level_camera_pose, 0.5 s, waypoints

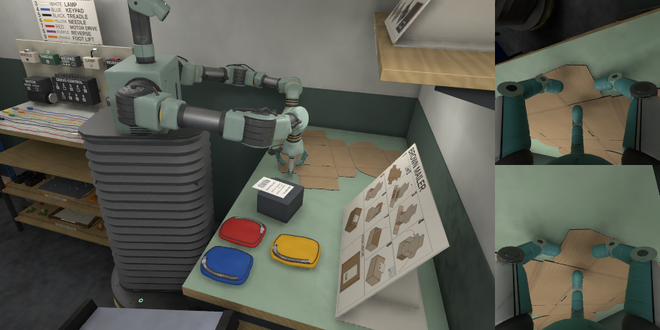R 176 636 1105, 3 97 23, 11 -23 97, 49, tips 0 -35 135, 27 16 133, -27 15 133. L 206 635 1388, -2 97 -23, 10 23 97, 49, tips 0 36 135, 27 -16 132, -27 -16 133. Base. Camera 645, 0 49 87, 100 -1 0
R544659526503597523511477597049t500500500i500500500m500500500 L552659597498597477510523597049t500500500i500500500m500500500 B500500500

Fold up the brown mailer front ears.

R544650528506584555509445583035t500508498m501500500 L551651595494583445509555583035t500492498i501499501 B500500501
